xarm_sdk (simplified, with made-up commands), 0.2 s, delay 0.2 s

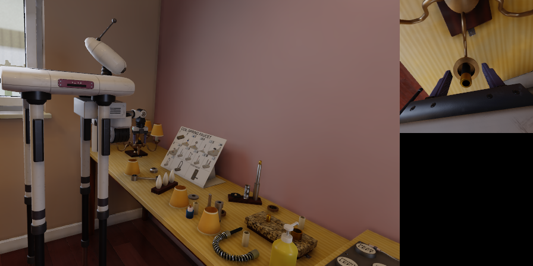R 586 458 146, 2 3 -100, 99 -14 1, 70. Base. Camera -281 -1355 637, 61 77 -19, 79 -61 9
arm.set_servo_cartesian([586.1, 457.6, 146.1, 179.3, -1.9, 82.2])
arm.set_gripper_position(539)
base.move(0.0, 0.0, 0.0)

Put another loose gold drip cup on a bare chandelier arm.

arm.set_servo_cartesian([585.0, 429.4, 213.0, 179.3, -1.9, 81.9])
base.move(-0.1, -0.1, 0.0)
